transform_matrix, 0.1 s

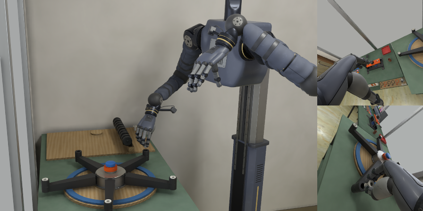R 351 -210 108, 16 -3 -99, 68 73 9, 7, tips 15 34 124, 22 54 126, 4 58 125, -13 50 121, -28 52 110. L 439 330 509, 0 0 -100, -100 0 0, 96, tips 15 12 123, 21 -106 124, 4 -106 125, -13 -107 122, -28 -104 102. Base. Camera 1241 1353 796, -50 -82 -27, -86 52 2
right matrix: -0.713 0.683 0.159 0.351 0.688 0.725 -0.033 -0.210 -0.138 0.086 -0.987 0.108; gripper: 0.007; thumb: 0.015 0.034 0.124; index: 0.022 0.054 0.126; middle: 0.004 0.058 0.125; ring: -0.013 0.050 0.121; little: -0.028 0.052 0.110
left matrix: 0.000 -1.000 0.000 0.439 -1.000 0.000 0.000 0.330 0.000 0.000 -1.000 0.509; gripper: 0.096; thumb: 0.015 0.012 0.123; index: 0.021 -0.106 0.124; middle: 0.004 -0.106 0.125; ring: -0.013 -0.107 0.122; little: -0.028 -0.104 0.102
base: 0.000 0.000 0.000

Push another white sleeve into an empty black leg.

right matrix: -0.713 0.683 0.157 0.352 0.687 0.726 -0.042 -0.209 -0.142 0.078 -0.987 0.104; gripper: 0.000; thumb: 0.016 0.047 0.120; index: 0.021 0.046 0.123; middle: 0.005 0.053 0.123
left matrix: 0.000 -1.000 0.000 0.440 -1.000 0.000 0.000 0.330 0.000 0.000 -1.000 0.509
